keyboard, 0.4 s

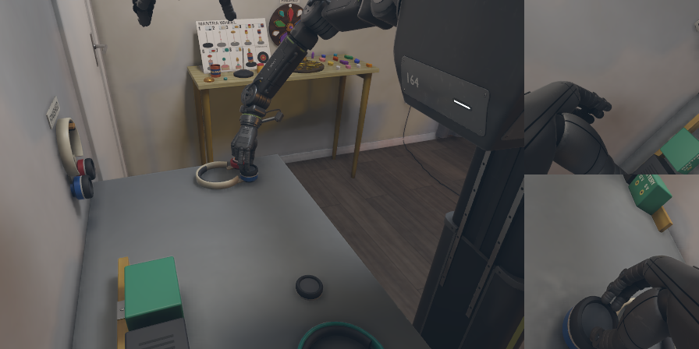R -40 536 955, -1 100 -1, -35 -1 -94, 26, tips 13 21 104, 20 59 105, 5 60 104, -8 34 54, -18 33 49. L -87 58 473, 0 100 0, 97 0 23, 81, tips 13 10 103, 18 -89 104, 3 -90 105, -11 -90 102, -24 -88 86. Base. Camera 587, 0 51 86, 100 0 0

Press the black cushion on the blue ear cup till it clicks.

R> f6 z7 thumb 0 -5 1 index 0 4 2 middle 0 2 1 ring 0 0 1 little 0 0 2 L> s1
